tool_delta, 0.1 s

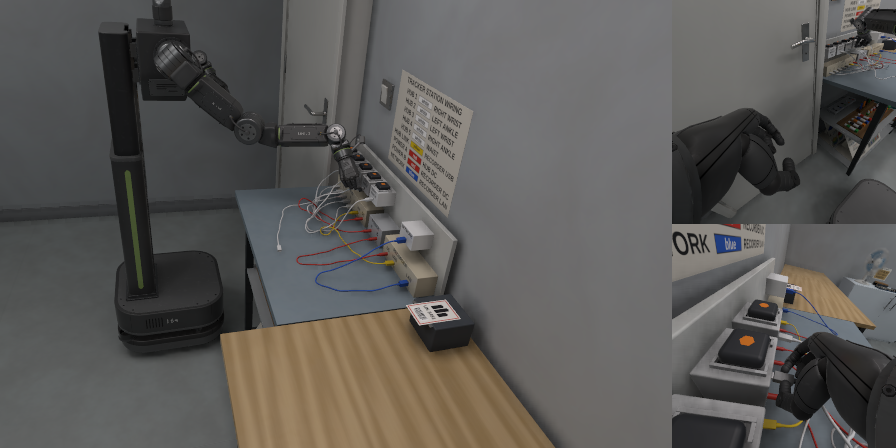R 156 719 1508, 47 88 3, 5 1 -100, 2, tips 9 29 90, 15 48 92, 6 38 53, -9 37 46, -18 35 42. L -456 662 2176, 3 85 -53, -100 0 -6, 11, tips 14 -23 90, 14 -56 91, 5 -36 62, -9 -34 56, -18 -33 50. Base. Camera 843, 5 49 87, 100 -10 0

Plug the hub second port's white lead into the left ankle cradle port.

R504499502500500500498t510526481i507474476m500500500r500500500l500500500 L500499500500500500499t500500500i500500500m500500500r500500500l501500500 B500500500
